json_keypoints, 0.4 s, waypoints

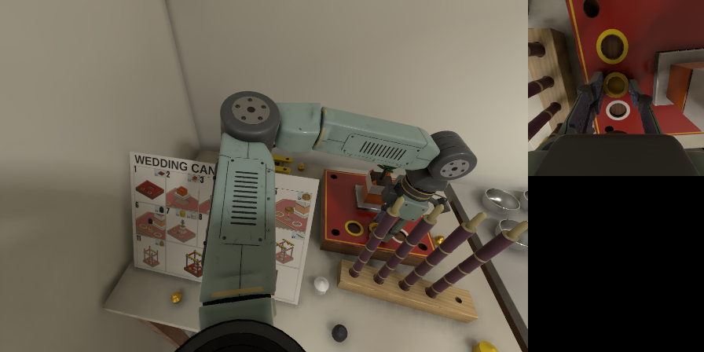R 488 -396 835, 7 11 -99, 86 -51 0, 41. Base. Head -14 44. Camera 235 -20 1345, 69 -18 -70, -25 -97 0
{"arm": {"points": [479.4, -409.2, 954.0, 461.5, -380.8, 834.9, 513.9, -411.6, 835.2]}, "base": [0.0, 0.0, 0.000], "head": [-0.249, 0.772]}

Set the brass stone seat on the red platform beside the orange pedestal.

{"arm": {"points": [480.1, -409.2, 950.9, 466.1, -383.3, 831.7, 510.4, -409.3, 832.0]}, "base": [-0.1, 0.1, 0.000]}
